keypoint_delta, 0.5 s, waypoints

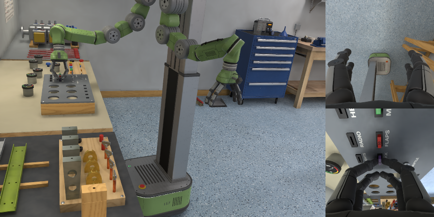R -529 557 1722, 10 94 -33, 96 0 29, 5, tips 18 -9 145, 18 11 146, -18 7 145, -18 -8 145. L 315 479 1332, 0 100 0, -92 0 -39, 126, tips 18 74 147, 18 -74 147, -18 -74 147, -18 74 147. Base. Camera 647, 3 37 93, 100 -9 0

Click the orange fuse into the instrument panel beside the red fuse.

R500489500496500498505500500t500498501i500500501m500505501r500496501 L500500500 B500500500
